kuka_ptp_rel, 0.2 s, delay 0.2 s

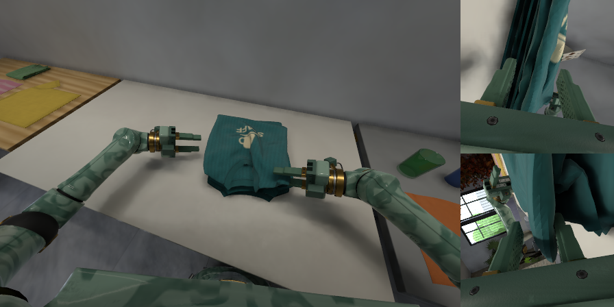R joints 14 52 -24 125 111 -49 -128, 407 -116 93, 26 91 -33, -10 -32 -94, 36. L joints 32 43 -28 93 131 -63 -146, 531 160 71, 29 -92 -27, 7 -26 96, 49. Torso joints 278. Base. Camera 166 6 487, 62 5 -78, 8 -100 0

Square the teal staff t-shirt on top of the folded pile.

R: PTP_REL {A1 -1.17, A2 0.63, A3 0.53, A4 1.00, A5 -0.26, A6 0.64, A7 -0.11}
L: PTP_REL {A1 -0.03, A2 0.03, A3 0.01, A4 0.07, A5 -0.01, A6 0.03, A7 0.01}
